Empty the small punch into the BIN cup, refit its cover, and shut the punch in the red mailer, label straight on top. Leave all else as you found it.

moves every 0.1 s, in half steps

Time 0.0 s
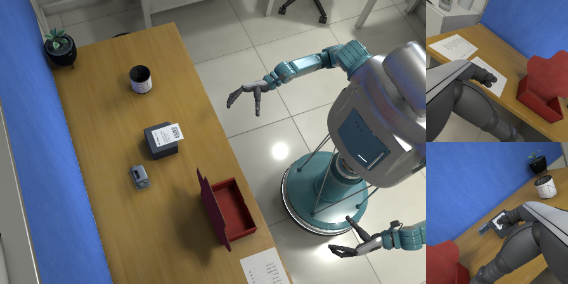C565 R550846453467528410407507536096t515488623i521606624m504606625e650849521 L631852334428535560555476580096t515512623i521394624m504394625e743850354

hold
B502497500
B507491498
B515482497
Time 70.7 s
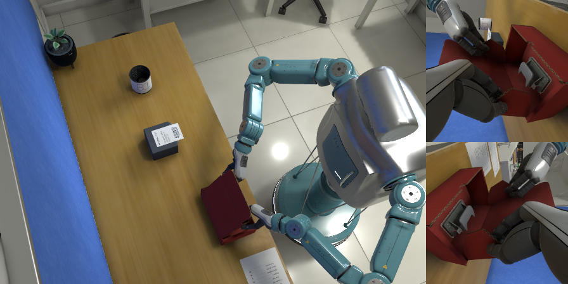C565 R531862386434572479523492403000t515541623i521555624m504555624e568834488 L547862344437572471549508413000t515460623i520446624m505445624e637818285

R522538512491492536500i500495498 L523538505482508533500
R519538509492492537500m500499500 L521538504481508532500t502490497i500505498
R517540508492492537500 L520540502481508532500m500501500
R514540508492494537500 L517540502482506533500i500506498
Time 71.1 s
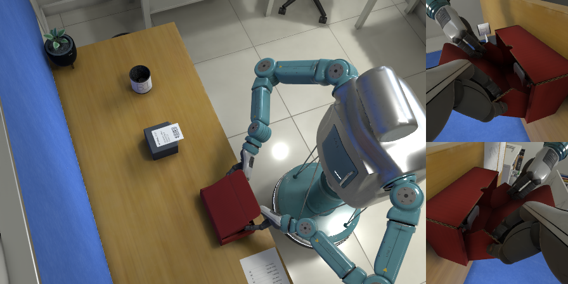C565 R534869388419550470530493405000t515540623i521554624m504555624e577844495 L551869345420550467542507409000t515460623i521446624m505445624e645830285

R513540507492496537500 L514540503482504533500e539562517
R509536505492498531500 L510538501484502529500e532552519
R507532504495498526500 L506532500486502523500
R503520503498498517500 L503520500490500513500
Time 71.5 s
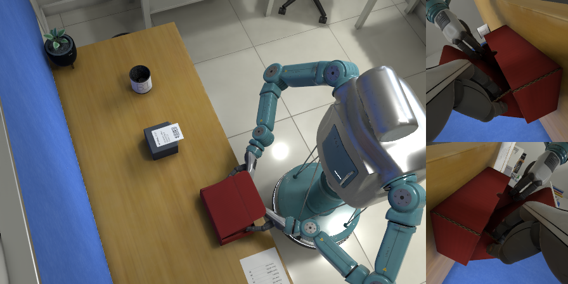C565 R536875389411530467534495406000t515540623i521554624m504554624e588855497 L553875345411530465539505408000t515460623i521447624m505445625e652841288

hold
hold
Rt501508498i500496499 Lt502492497i500504498
Rt500503499i500498500 Lt501497499i500502499
Rt500499500i500501500m500501500 Lt500501500i500499500m500499500
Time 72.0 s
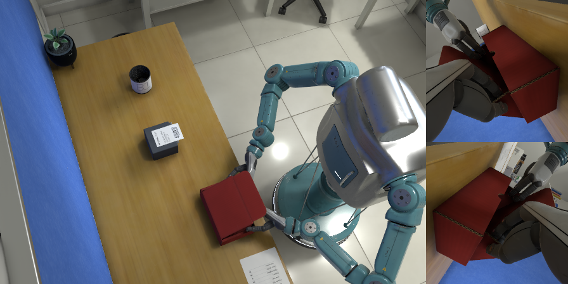C565 R536875389410529466534495406000t515539623i521555624m504555624e590857497 L553875345411529464539505408000t514461623i521446624m505445624e653842289

L500504497t500501500m500498500
R497504500t500499500i500502500m500502500 L500504497500500500500t500501500i500498500m500497500
Rm500502500 L499502499t500501500i500497500m500497500
Ri500500499
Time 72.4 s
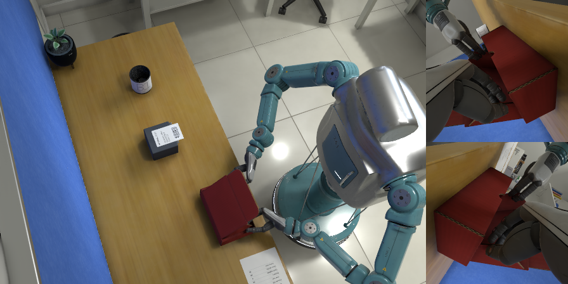C565 R536875389410529466534495406004t514537624i521556624m504557624e590857497 L553875345411529464539505408006t514464624i521444624m505442624e653843289

Rt501500499i500499500 Lt501501499
Ri500501500m500501500 L500500500t501501499i500498500m500499500
R506500503t501499499m500502500 L510496501t501505500i500495501m500496501
R513496507i500502500 L521492504
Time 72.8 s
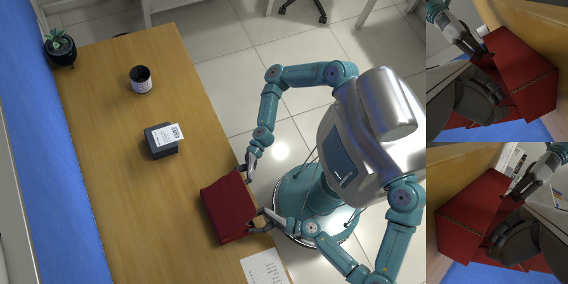C565 R537875389410529466534496406006t515536623i521557624m504558624e590857497 L555875345411529464539505408012t515467623i521440625m505439625e654843289

R523492511t500498500i500502500m500502500 L534488505503498497500t501507501i500493501m500494501
R530488515t500496501i500504501m500504501 L542484502507492496500t500503501i500497500m500497500
R537484513496502493500t500494501i500505501m500505501 L539480482524478484500t500506501i500493500m500493500
R541480509488506486500t500495501i500505501 L526476458543460472500t500501500i500498500m500498500
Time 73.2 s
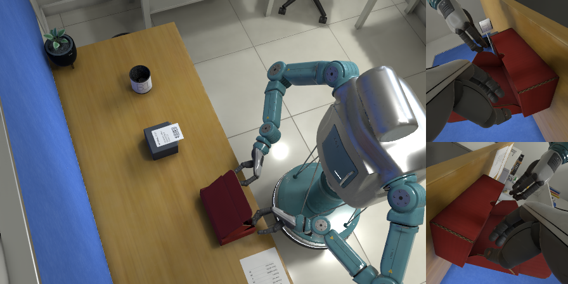C565 R544872392411531467533492406016t515532624i521562625m504563625e593857500 L563871343419542459550513414025t515473625i521433625m504433625e658840287

R544476500481510479500t500495501i500505501m500504501 L513476449552452466500t500506500i500494500m500494500
R544474495478512474500 L506478450553450465500t500501500i500499500m500499500
R542472491475512471500 L496480455553450465500t500506500i500494500m500494500
R544468486474512469500i500501500m500501500 L485482461553452465500t500502500i500499500m500499500e466476495
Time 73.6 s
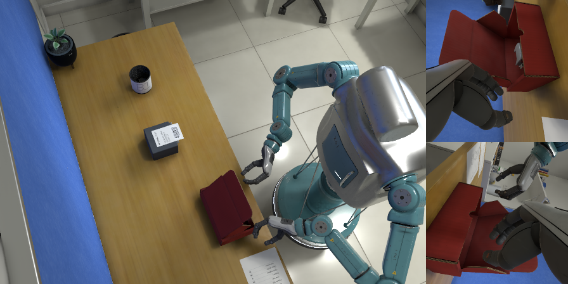C565 R554867391416543468521471407023t515528624i521566626m504566626e601862499 L564868332451576458581524447034t515477624i521429625m504429625e657836284

R538464481472514468500t500499500 L477486464554452463500t500507500i500494500m500494500
R533460474469514465500 L469488465554450463500t500502500i500499500m500499500
R529454467468514464500 L467488468553450465500t500506500i500494500m500494500
R525450463468514464500 L465490470553450465500t500501500i500499500m500499500
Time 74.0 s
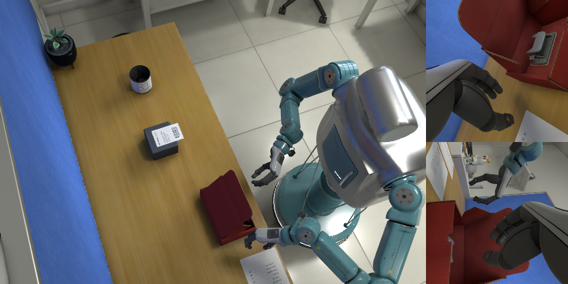C565 R561858385426557465500448415024t515527624i521566626m504566625e608870490 L559866326486597482599512489043t515482624i521424625m504424626e647832285

R522452460468516464500 L464492471554452466500t500506500i500494500m500494500
R520452459469516463500e529526412 L463496473554452466500t500501500i500499500m500499500
R517454456471514464500e511514416 L460498475553452465500t500506500i500494500m500494500
R513458452471514467500e494504425 L457500478553450465500t501501500i500499500m500499500
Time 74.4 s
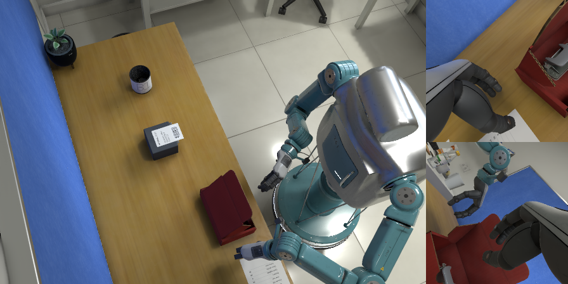C565 R566848375439567458475433430024t515527624i521566626m504566625e613875471 L552865322512597523595483524052t515486625i521420625m504420626e637831289

R507464449474512472500e480496431 L454504481553450465500t501506500i500494500m500494500
R506468445478510476500e470488436 L453506483553452465500t500502500i500499500m500499500
R502472443483508478500e465482441 L453508486553452465500t500507500i500494500m500494500
R496476444483508481500e465478444 L453508488552450466500t500502500i500498500m500499500
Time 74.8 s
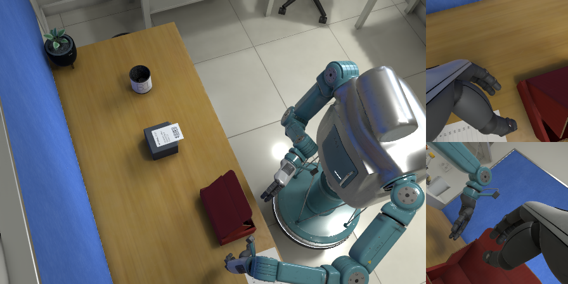C565 R567842363448570452457430444024t515527624i521566626m504566625e607873457 L542865320519574564573445541061t515491625i521415626m504415626e625830297

R496482455487506485500e479486455 L462508491540458472500t500506500i500494500m500494500
R498488470491504489500e495492468 L473508494529470481500t500510500i500490500m500490500
R501494484e502498483 L487504496515484490500t500511500i500489500m500489500
hold
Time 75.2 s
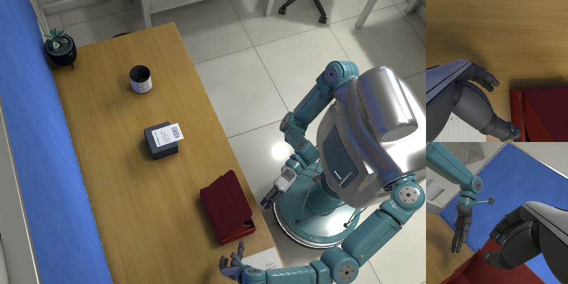C565 R567840357451571449451430449024t515527624i521566626m504566625e605871449 L537866320514558580557429541082t515502625i521404626m504405626e617827303

R500500500
hold
hold
hold
R483494495e476490502 Lt500503500i500497500m500497500
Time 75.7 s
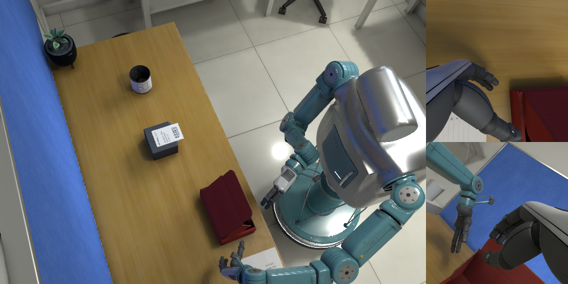C565 R566840357451571449451430449024t515527624i521566626m504566625e605871449 L537866320514558580558429541086t515504625i521403626m504403626e617828303

R467488488e452476501 Li500496500m500496500
R447484480e438466499 Lt500505500i500495500m500495500
R439486477e434460500 L500502500
R450504483e458476507 Lt500504499i500497499m500495500
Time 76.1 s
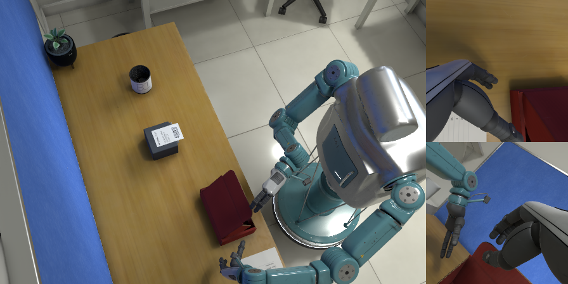C565 R555837353451571449451430449024t515527624i521566626m504566625e593864449 L537866320514558580558429541096t515509624i521398626m504398626e617827303

R473528491e492498514 L499500501
R509544503e520520522 L495502517499500504500t500503499i500496498m500497499
R539550515e539532529 L490506537497500509500
R554556521e550538534 L486512558496500513500m500499500
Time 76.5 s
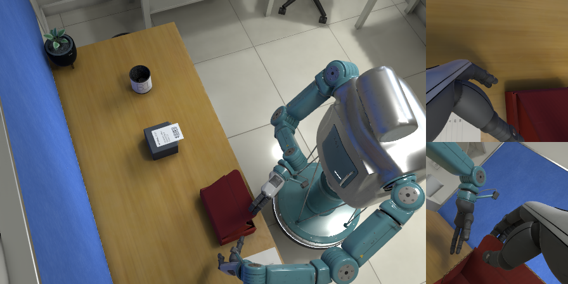C565 R558846354451571449451429449024t515527624i521567626m504566625e595867453 L535867325512560579561433542096t515512623i521398625m504394625e617829304

R559560523e555536538 L479516574493500516500
R556568520e558532541 L476518583493500519500
R547570517e558526541 L479518580492500520500
R541576515e555522541 L491520558491500524500
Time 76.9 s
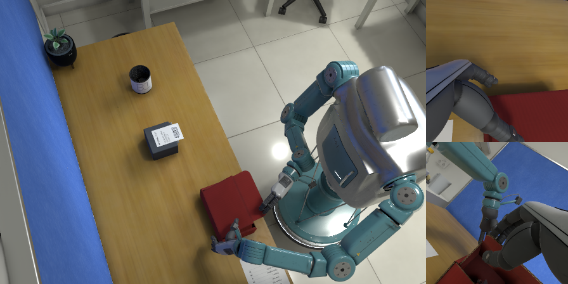C565 R569861358451571449451429449024t515527624i521567626m504566625e607874461 L530871342503566575569445546096t515512623i521398625m504394625e618836307

R534580513t500501500i500498499e550518537 L504522540489500529500
R524574509t501506499i500494499m500498499e543514530 L515526522488498533500
R516562504t501507499i500494499m500497499e534508519 L520526514488500536500
R510548501e524506512 L521526509488500536500
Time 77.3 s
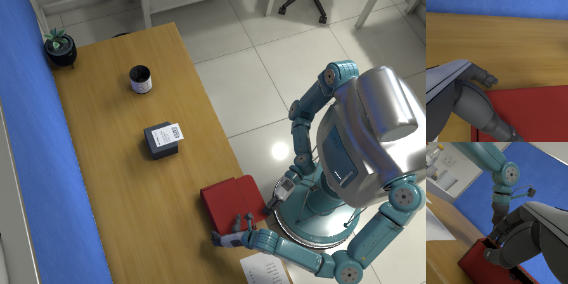C565 R574875360451571449451429449016t516533624i521564625m504564625e617877468 L533876346485571569580468550096t515513623i521398625m504394625e628844304

R506534503t500503499i500496499m500498500e516504510 L521524509488500533500
R501518501t499496501i500501500m500500501 L519520507489500526500
R500508500t499498501m500501500 L513512504493500519500
R499510499t500502500i500498500m500499500 L506508503496500510500
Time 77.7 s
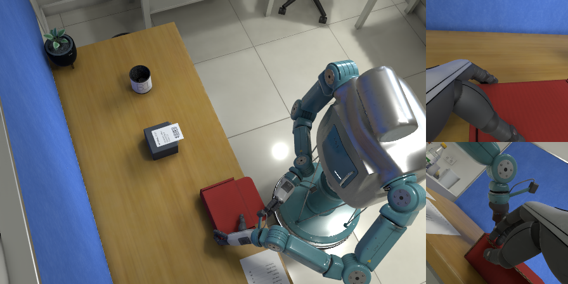C565 R575879360451571449451429449017t515532624i521564625m504564625e619877469 L536880347473572564584486552096t516513623i521398625m504394625e637850302

R499518499t501507498i500495499m500498499
R497524497t500501500i500499500m500499500 L501504501500500500500
R493530496t499501501i500502500m500501500 Lt498499500i500495498
R489532495i500503501 L500504500i500494498
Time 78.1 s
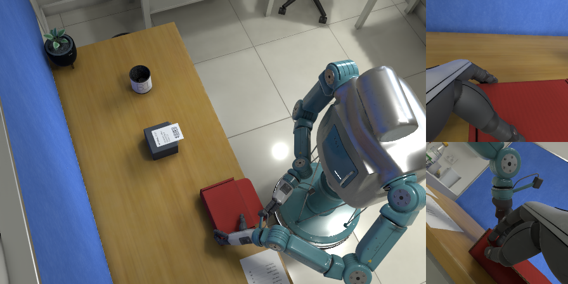C565 R574884360451570449451429449013t515535624i521562625m504563624e621878469 L536880348472572564584487552096t517512623i521397625m504394625e638851302

R487534493t500502500i500499500m500500501 Li500494498
R500532497t501505498i500495499m500498501 Li500496499
R514528503t501506498i500494499 Lt497499500i500501500
R519526507t501506498i500495499m500496500
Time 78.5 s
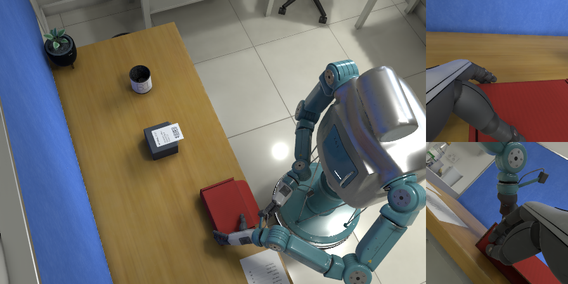C565 R575889360451570449452429449006t516540623i521558624m504564625e624878468 L536879348472572564584487552096t517513623i521394624m504394625e638851302

R513522507501500496500t500505498i499497499m500496499 Lt496499500
R501518501t500505499i499497499m500496499 L499502499501500493500
R487508496503500497500t500504499i500497499m500498500e484498496 L497498497504500487500t495498500
R479494493501500499500t500505499i500496499m500499500e474496492 L493490496508500477500
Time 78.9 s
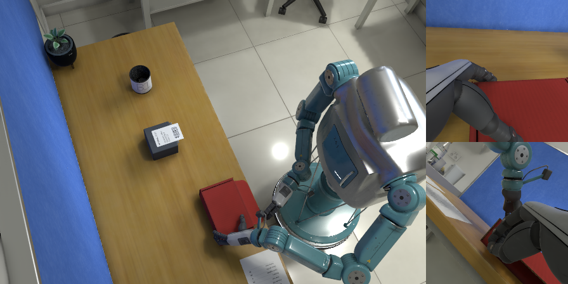C565 R575892360452572450450431448000t516544622i521556624m504557623e624878469 L536879347477572566583480551096t513511623i521394624m505391625e637850302

R476484491t500502499i500497499e472496492 L490484496512500467500t500500501
R473470491501500499500t500495502i500502501m500504502 L486484497515500461500t502501500
R469458489503500497500i500501501 L484484496516500457500m499506501
R466454487504500496500 L487486496516500460500t502500500m499508501
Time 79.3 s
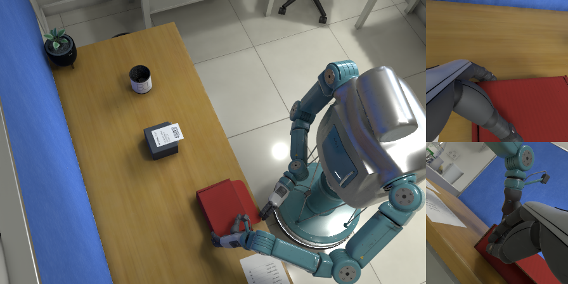C565 R570885358454574451449432447000t516541623i521557625m505551620e618877467 L533875346496568573574452548096t514512623i521393623m506386624e626843305

R464454485506500494500t501514494i500490496m500503502 L490486499513500466500m498511502
R464458485508500494500t502517493i499489495m500502502 L493488499511500471500m498512502
R463462487510500493500i499491496 L493490499509500476500m497513502
R463468487510500490500t501506498i500496499m500505503 L493492499507500481500m498512502
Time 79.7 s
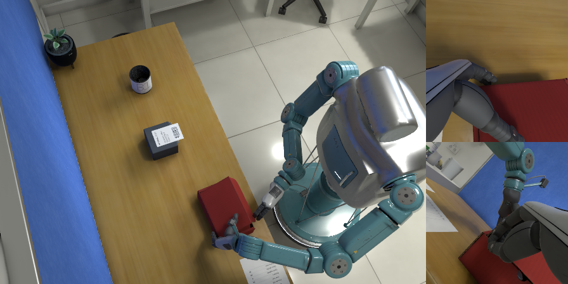C565 R563877355457579455446438443000t515545622i520554623m505551621e608874462 L531873345509562578563436544096t515512623i521394624m504391624e617837309

R467476485510500490500t500498501i501501501m499507504 L494494500505500486500m498511502
R479486491t499491503i501503502m499507505
Rt499492502m499507505
Rt500494501m499506504 L502496504m500508501
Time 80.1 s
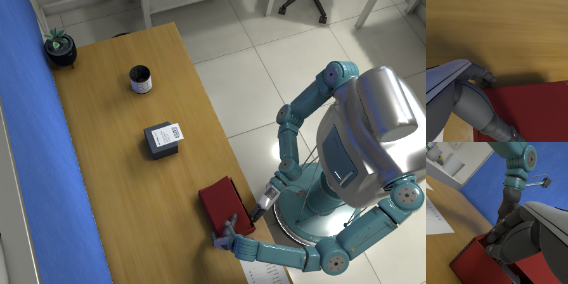C565 R560875354460582458443442441004t515538624i522557626m504555625e602872458 L531873345511560579560433543096t515512623i521394624m503395626e614835311

Rt500498501
Rm500505502
Lm500506500
hold
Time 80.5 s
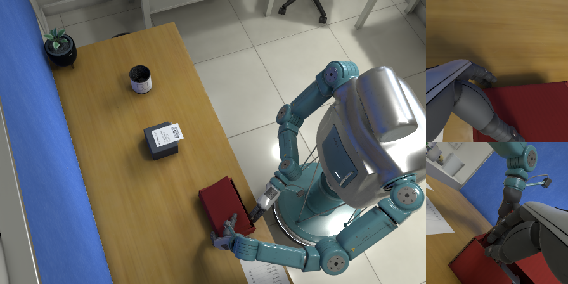C565 R560875354460582458443442441006t515536625i522557626m504557626e602872458 L531872345511560579560433543096t515512623i521394624m503396625e614835311

Rm500504501 Lm501505501
hold
Lm500504501
Rm500503500
hold
Rm500502500 Lm499504500
hold
Lm499503501
hold
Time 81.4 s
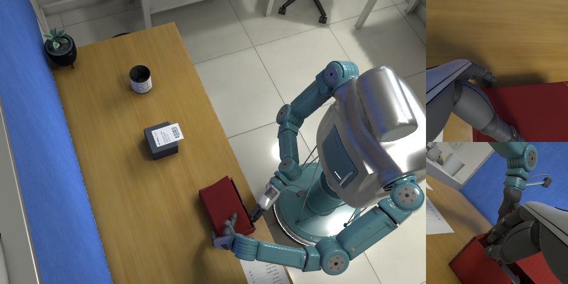C565 R560875354460582458443442441006t515536625i522557626m504557625e602872458 L531872345511560579560433543096t516512623i521394624m504394626e614834311

Lm500503501
Rm499502501
hold
Lm499503500
hold
Lm499502500
Rm500501501
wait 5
R499500499501500499500
Lm500502501
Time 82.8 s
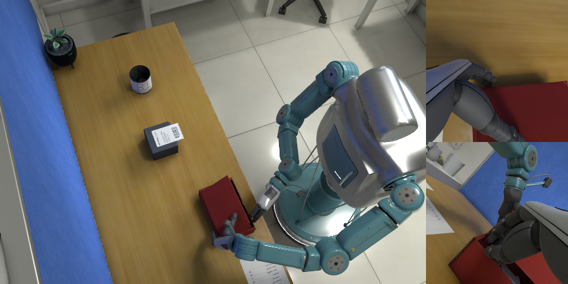C565 R560875354460582458443443441006t515536625i522557626m504557626e602871458 L531872346511560579560433543096t516512623i521394624m504394625e614834312

Rm500502501
R499502499500500500500
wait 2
R500500500
Rm501502500
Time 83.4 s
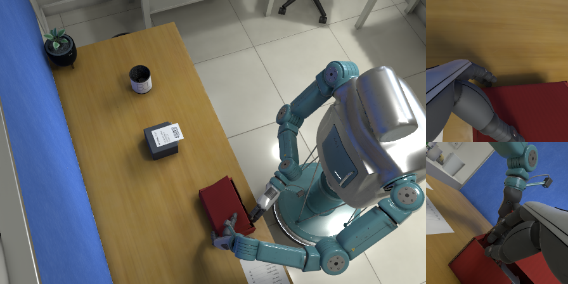C565 R560875354460582459443443441006t515536625i522557626m504557626e602871458 L531872346511560579560433543096t516512623i521394624m504393626e614834311

Lm499503500
hold
Rm500502501
hold
hold
Rm499502501
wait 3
Rm499503501
hold
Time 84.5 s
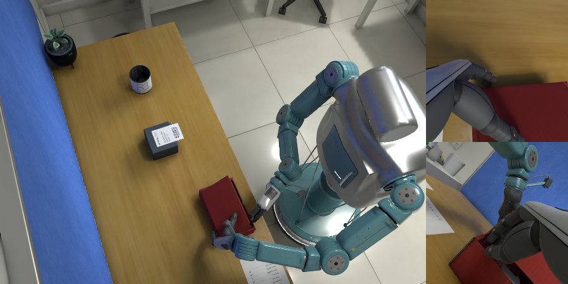C565 R560875354460582458443443441005t515536625i522557626m504557625e602871458 L531872346511560579560433543096t516512623i521394624m504394625e614834312

hold
hold
Rm500502501
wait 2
R497502500 L500502497499498501500m499503501
R497504500 L501504496496494507500
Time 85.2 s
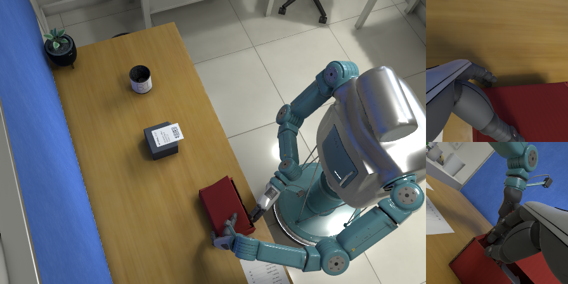C565 R560875354460582458444443441006t515536625i522557626m504557626e602871458 L531872345510561579561434544096t516512623i521394624m504394625e614835311

Rm500502500 L504506498495494514500m499502501
R499506501 L510510501491496521500e538522472
R501504501 L511514505489500526500e542524471
R504502501 L513516507489500526500t498498501
